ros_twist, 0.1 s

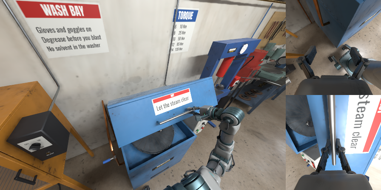R 319 -503 1403, 81 8 -59, 59 0 81, 12. L 250 135 841, 55 -46 -70, -64 -77 0, 96. Base. Head -25 38. Camera 60 -39 1870, 71 -33 -62, -42 -91 0

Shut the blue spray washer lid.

right_twist: {linear: {x: -0.082, y: -0.001, z: -0.213}, angular: {x: -0.02, y: 0.14, z: 0.01}}
right_gripper: {position: 0.000}
left_twist: {linear: {x: 0.000, y: 0.000, z: 0.000}, angular: {x: 0.00, y: 0.00, z: 0.00}}
left_gripper: {position: 0.096}
cmd_vel: {linear: {x: 0.000, y: 0.000}, angular: {z: 0.00}}
head: {pan: 0.00, tilt: 0.00}
